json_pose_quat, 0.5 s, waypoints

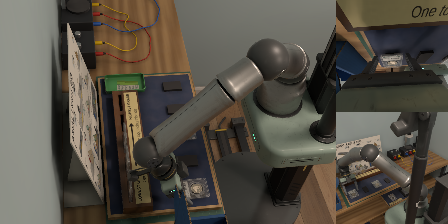R 410 320 856, -49 -1 -87, 3 -100 0, 78. Camera 642 1015 2043, -15 -63 -76, -99 14 7
{"arm": {"position": [0.410, 0.320, 0.856], "rotation": [0.003, 0.967, 0.012, -0.255], "gripper": 0.078}}

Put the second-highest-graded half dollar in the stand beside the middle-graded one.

{"arm": {"position": [0.410, 0.320, 0.862], "rotation": [0.004, 0.966, 0.012, -0.257], "gripper": 0.052}}
